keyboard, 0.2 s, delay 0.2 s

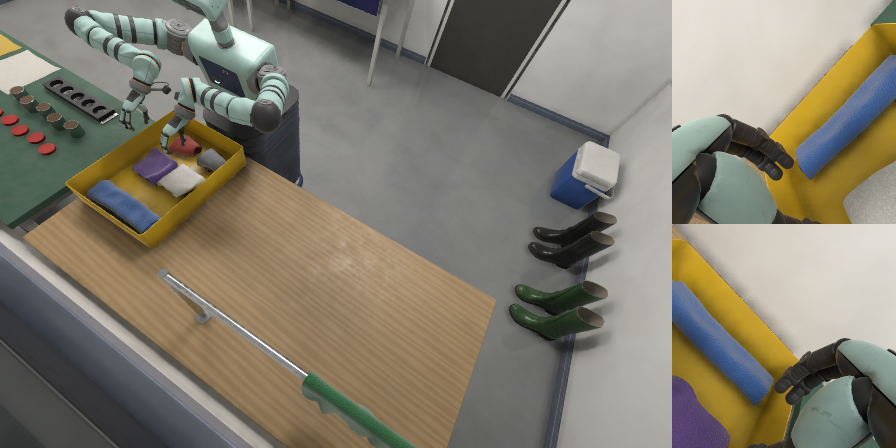R -627 830 881, -9 98 -15, -52 -18 -83, 45, tips 12 11 104, 18 68 105, 3 68 105. L -475 829 785, -9 98 -15, 53 17 83, 46, tips 13 -10 105, 18 -69 105, 3 -69 105. Base. Camera 1832, 8 85 52, 100 -10 0

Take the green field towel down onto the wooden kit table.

R> d1 s1 L> d1 s1 B -1 22 -0.1
